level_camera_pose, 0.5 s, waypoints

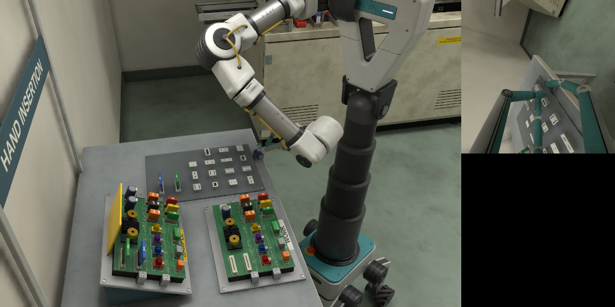R 110 814 1115, -46 57 68, 3 78 -63, 33, tips 0 15 190, 23 14 200, -23 13 200. Base. Camera 892, 0 61 79, 100 1 0
R528703529454557568503578437033t500500500i500500500m500500500 B500500500

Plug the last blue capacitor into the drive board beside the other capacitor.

R525713530452555568510581443033t500501499i499500500m501500500
